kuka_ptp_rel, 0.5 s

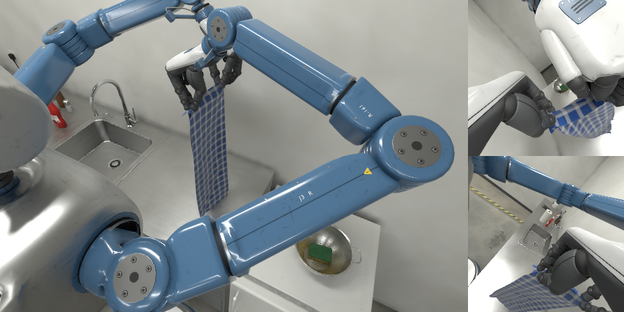R joints 114 45 -85 118 122 -63 -12, 528 -32 687, 2 2 -100, 6 100 2, 0, tips 19 45 176, 32 64 176, 4 66 176, -14 61 79, -31 60 72. L joints 100 23 -74 85 116 -78 -27, 687 -67 689, -2 0 -100, 6 100 0, 0, tips 25 -48 176, 33 -69 178, 8 -66 176, -14 -61 80, -31 -60 72. Torso joints 641. Camera -10 -437 1149, 63 29 -72, 45 -89 3

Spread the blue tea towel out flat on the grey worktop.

R: PTP_REL {A1 -0.12, A2 13.39, A3 1.69, A4 3.54, A5 3.85, A6 -5.82, A7 -6.27}
L: PTP_REL {A1 1.82, A2 -11.29, A3 -1.44, A4 -6.17, A5 -1.78, A6 2.61, A7 2.87}
